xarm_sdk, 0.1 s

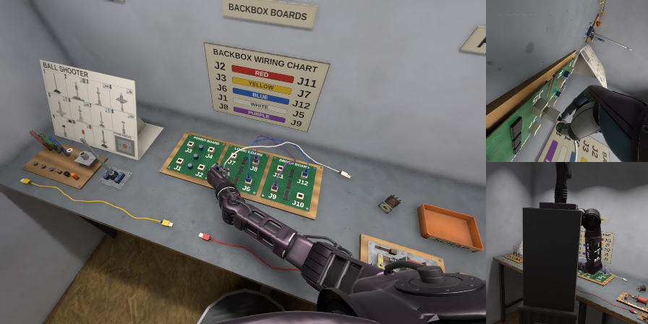R 558 -32 893, 82 -46 -33, 49 87 -2, 2, tips 13 28 104, 13 49 106, 5 36 62, -8 34 56, -18 33 50. Base. Camera 122 -15 1525, 58 -11 -81, -19 -98 0
arm.set_servo_cartesian([557.6, -32.0, 893.4, -177.3, 70.5, 153.4])
arm.set_gripper_position(26)
arm.move_thumb(12.7, 27.7, 104.3)
arm.move_index(13.4, 49.3, 105.7)
arm.move_middle(5.2, 36.4, 62.1)
arm.move_ring(-8.2, 33.6, 55.7)
arm.move_little(-18.3, 33.0, 49.7)
base.move(0.0, 0.0, 0.0)

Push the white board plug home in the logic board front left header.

arm.set_servo_cartesian([557.1, -31.7, 892.2, -177.3, 70.5, 153.4])
arm.set_gripper_position(0)
arm.move_thumb(12.7, 30.4, 104.3)
arm.move_index(13.4, 45.2, 104.7)
arm.move_middle(4.8, 36.9, 62.0)
arm.move_little(-18.2, 33.0, 49.4)
base.move(0.0, 0.1, 0.0)
